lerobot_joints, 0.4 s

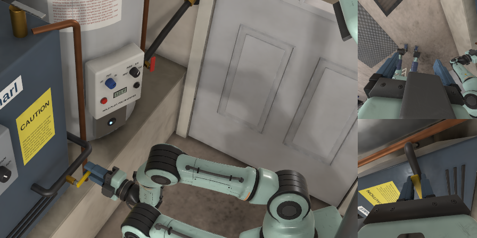R joints 21 65 -27 99 -163 88 109, 376 -551 700, 70 -71 2, 12 8 -99, 22. L joints -40 34 -1 77 -21 76 44, 356 -62 961, 0 0 -100, 0 -100 0, 94. Torso joints 257. Camera 529 397 2040, -28 -61 -74, -95 29 12
{"right_j1.pos": 20.6, "right_j2.pos": 65.1, "right_j3.pos": -26.8, "right_j4.pos": 98.8, "right_j5.pos": -163.2, "right_j6.pos": 88.3, "right_j7.pos": 109.4, "right_grip.pos": 23, "left_j1.pos": -40.2, "left_j2.pos": 33.6, "left_j3.pos": -1.2, "left_j4.pos": 76.8, "left_j5.pos": -21.4, "left_j6.pos": 76.0, "left_j7.pos": 44.0, "left_grip.pos": 100, "t1.pos": 256.7}

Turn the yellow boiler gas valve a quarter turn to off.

{"right_j1.pos": 15.0, "right_j2.pos": 66.8, "right_j3.pos": -33.1, "right_j4.pos": 103.4, "right_j5.pos": -159.5, "right_j6.pos": 88.8, "right_j7.pos": 109.1, "right_grip.pos": 55, "left_j1.pos": -40.3, "left_j2.pos": 33.7, "left_j3.pos": -1.2, "left_j4.pos": 76.6, "left_j5.pos": -21.4, "left_j6.pos": 76.1, "left_j7.pos": 44.0, "left_grip.pos": 100, "t1.pos": 256.8}
